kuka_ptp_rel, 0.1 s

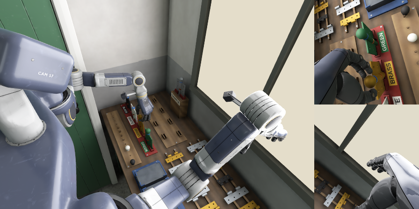R joints -10 68 15 87 -15 -115 -11, 581 -198 1259, 0 0 -100, 100 0 0, 96, tips 15 -12 123, 21 106 124, 4 106 125, -13 107 122, -28 104 102. L joints 65 77 -96 81 90 -76 -61, 457 351 990, -10 40 -91, -20 89 41, 31, tips 15 -23 124, 24 -69 126, 6 -69 125, -10 -42 58, -22 -40 52. Torso joints 709. Base. Camera 111 -338 1749, 42 63 -66, 83 -55 0

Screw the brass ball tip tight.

L: PTP_REL {A1 1.27, A2 -0.49, A3 0.28, A4 1.37, A5 -2.85, A6 1.74, A7 12.40}
L: GRIP(31.2)
L: SET_index({index_x -1.0, index_y -0.3, index_z 0.0})
L: SET_ring({ring_x 0.1, ring_y 2.0, ring_z 2.1})
L: SET_little({little_x 1.2, little_y 1.0, little_z 3.6})
